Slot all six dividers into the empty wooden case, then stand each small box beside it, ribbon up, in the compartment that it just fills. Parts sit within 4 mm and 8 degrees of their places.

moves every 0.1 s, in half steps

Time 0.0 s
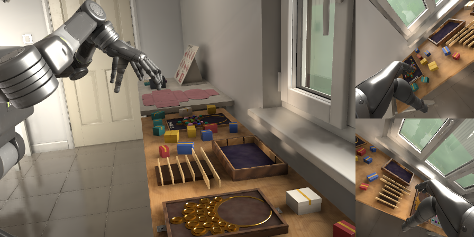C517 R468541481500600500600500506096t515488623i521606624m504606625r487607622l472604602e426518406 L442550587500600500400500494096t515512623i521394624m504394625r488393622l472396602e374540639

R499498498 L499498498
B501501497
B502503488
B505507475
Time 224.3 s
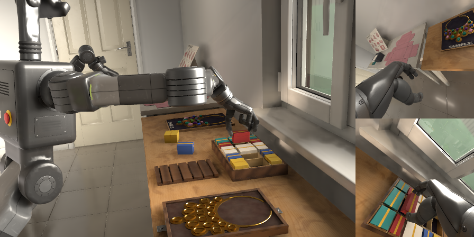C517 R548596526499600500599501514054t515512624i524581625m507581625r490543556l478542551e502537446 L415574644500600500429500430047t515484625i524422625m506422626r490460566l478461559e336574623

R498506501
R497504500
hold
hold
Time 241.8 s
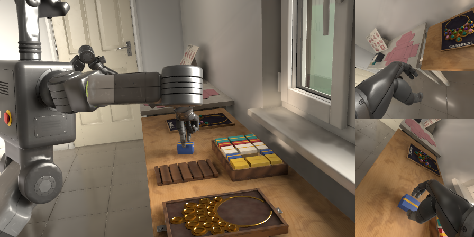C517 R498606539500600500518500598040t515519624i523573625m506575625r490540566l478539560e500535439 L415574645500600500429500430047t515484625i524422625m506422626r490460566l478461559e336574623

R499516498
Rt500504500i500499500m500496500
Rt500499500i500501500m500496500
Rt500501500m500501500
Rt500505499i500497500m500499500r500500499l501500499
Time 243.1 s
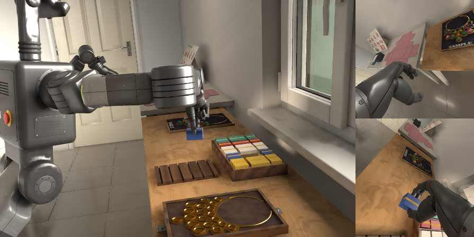C517 R507591532500600500513500599034t515522624i524571625m507571625r490540560l479539554e496533431 L414574644500600500429500430047t515484625i524422626m506422626r490460566l478461559e336574623

R614498415498480501500r500501497l500501498
R612498417500478500500
R611498418500478497500
R608498420500480497500r499501499l500501499e505496506
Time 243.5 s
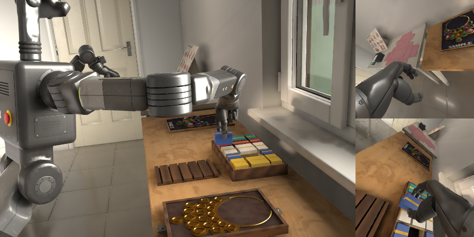C517 R534591512500600500497500600034t515522624i524571625m507571625r490541557l479540552e493536425 L415574644500600500429500430047t515484625i524422625m506422626r490460566l478461559e336574623

R600500423499482498500
R585504437499484498500
R563512454499488498500r500502499l500501499
R539516471499492498500
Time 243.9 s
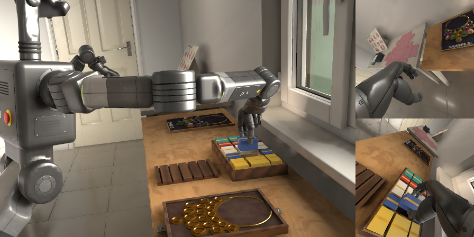C517 R550593500500600500487500599034t515522624i524571625m507571625r490542556l478542551e496536430 L415574644500600500429500430047t515484625i524422625m506422626r490460566l478461559e336574623

R515518486
R500514497
R497510500
R498506501
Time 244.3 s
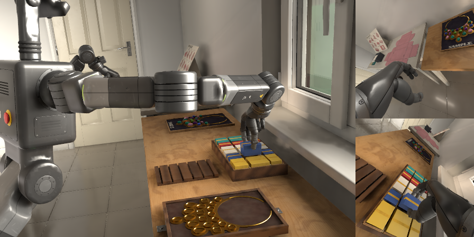C517 R551597499500600500486500599034t515522624i524571625m507571625r490543556l478542551e496536431 L415573644500600500429500430047t515484625i524422625m506422626r490460566l478461559e336574623

R498504501
hold
hold
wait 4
R496496501
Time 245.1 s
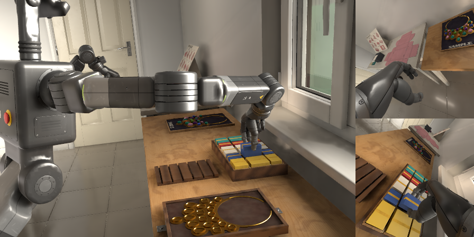C517 R551597500500600500486500599034t515522624i524571625m507571625r490543556l478542551e496537431 L415574644500600500429500430047t515484625i524422625m506422626r490460566l478461559e336574623

hold
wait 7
R499498498
R499500496503500500500
R499502496
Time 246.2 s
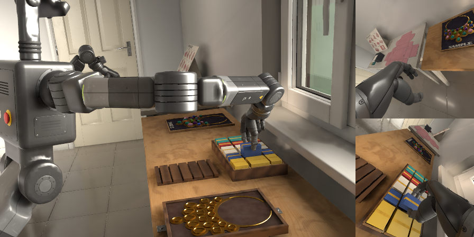C517 R551597500500600500486500599034t515522624i524571625m507571625r490543556l478542551e496537431 L415574644500600500429500430047t515484625i524422625m506422626r490460566l478461559e336574623

R499504498
R498504501
R497504500
R497506500
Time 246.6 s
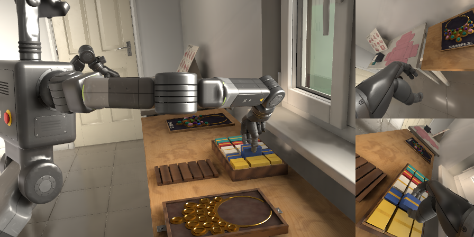C517 R551599499500600501486499599034t515522624i524571625m507571625r490543556l478542551e496537431 L415574644500600500429500430047t515484625i524422625m506422626r490460566l478461559e336574623

R497508500
R498508501
R497508500
R497508500
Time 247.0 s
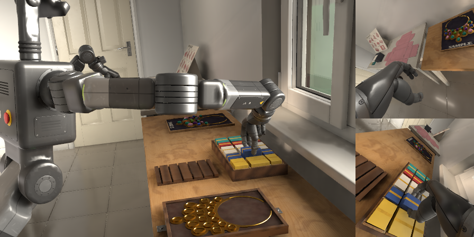C517 R551601499500600501486499599034t515522624i524571625m507571625r490543556l478542551e496538432 L415574644500600500429500430047t515484625i524422626m506422626r490460566l478461559e336574623

R497504500
hold
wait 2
Rt501506500
Rt500502500i500499500m500499500
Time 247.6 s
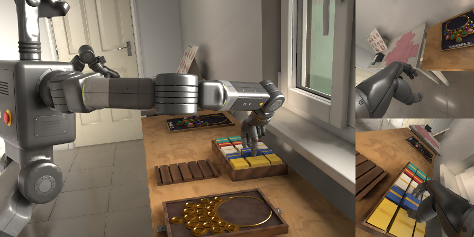C517 R551602499500600501486499599034t515522624i524571625m507571625r490543556l478542551e497538432 L415574644500600500429500430047t515484625i524422625m506422626r490460566l478461559e336574623

R497496500t500499500i500501500m500501500
Rt500499500i500502500m500502500
R499494498t500498500i500502500m500502500
R500486500t500498500i500502500m500502500
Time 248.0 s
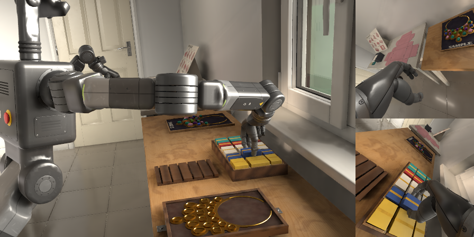C517 R551602499500600501486499599038t515521624i524573625m507573625r490543556l478542551e497538432 L415574644500600500429500430047t515484625i524422625m506422626r490460566l478461559e336574623

R498460501
R493432500t500498500i500502500m500502500r500498504l500498503
R472402496r500499503
R448390491r500498507l501498506
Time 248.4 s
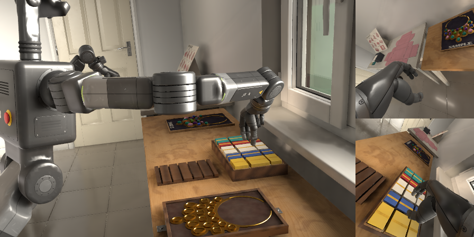C517 R549590499500600501486499599042t515519624i524575625m507575625r490542558l478540553e495536429 L415574644500600500429500430047t515484625i524422625m506422626r490460566l478461559e336574623

R419416488l501500504
R402456485500500500500r500500504l501500502
R413484487r500500502l500500502
R441494491r500500502
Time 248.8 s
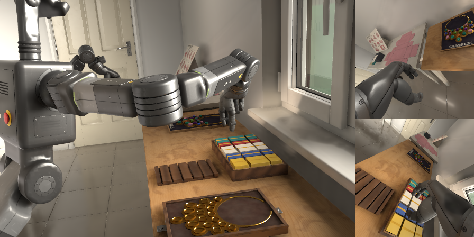C517 R532578496501600501487499599043t515518624i524576625m507576625r490541564l479540557e486537417 L414573644500600500429500430047t515484625i524422625m506422626r490460566l478461559e336574623

R469498495
Rr500500502l500500501
hold
Rl501500501
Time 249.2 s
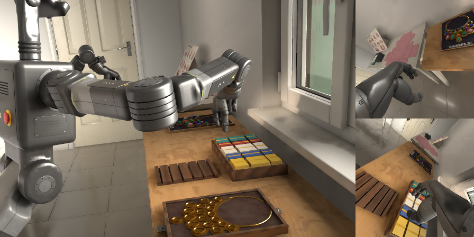C517 R529579496500600501487499599043t515518624i524576625m507576625r490541566l478540558e484538415 L415574644500600500429500430047t515484625i524422625m506422626r490460566l478461559e336574623

hold
hold
Rl500499501
hold
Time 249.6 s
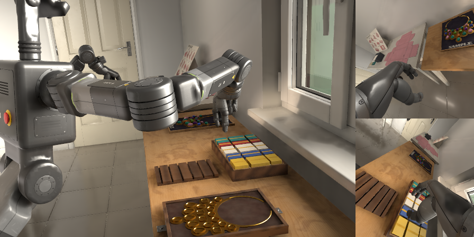C517 R529579496500600501486499599043t515518624i524576625m507576625r490541566l479539559e485538415 L415574644500600500429500430047t515484625i524422625m506422626r490460566l478461559e336574623

hold
hold
hold
hold
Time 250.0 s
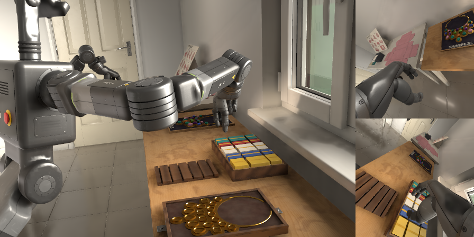C517 R529579496500600501486499599043t515518624i524576625m507576625r490541566l479539560e485538415 L415574644500600500429500430047t515484625i524422626m506422626r490460566l478461559e336574623

done
